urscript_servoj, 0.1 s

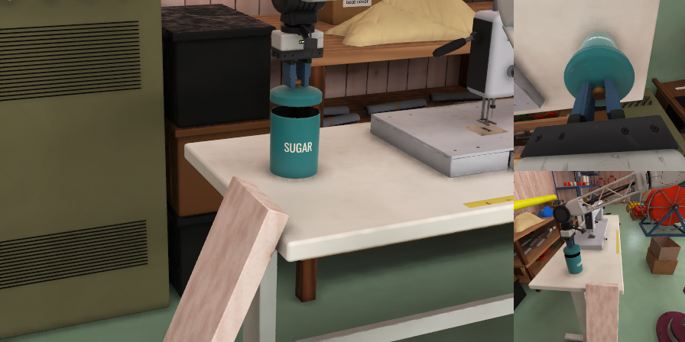R joints -2 27 12 69 0 72 2, 1028 35 204, 0 0 -100, 0 100 0, 19. Camera -476 758 620, 86 -37 -35, -39 -92 1
servoj([-0.0350, 0.4653, 0.2090, 1.2104, 0.0000, 1.2601, 0.0354])
rq_move(203)

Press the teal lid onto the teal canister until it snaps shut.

servoj([-0.0323, 0.4731, 0.2106, 1.2052, -0.0010, 1.2526, 0.0325])
rq_move(255)
